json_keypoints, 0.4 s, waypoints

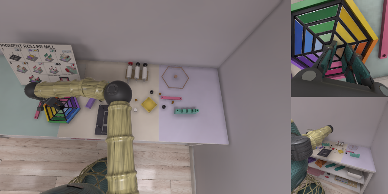R 564 368 35, -1 0 -100, 37 93 0, 24. Base. Camera 364 -211 1000, 36 2 -93, 18 -98 5
{"arm": {"points": [564.6, 368.0, 155.5, 555.6, 348.0, 35.5, 571.9, 389.0, 35.5]}, "base": [0.0, 0.0, 0.000]}

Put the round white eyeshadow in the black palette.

{"arm": {"points": [565.2, 363.1, 174.7, 556.0, 343.1, 54.7, 572.5, 384.0, 54.7]}}
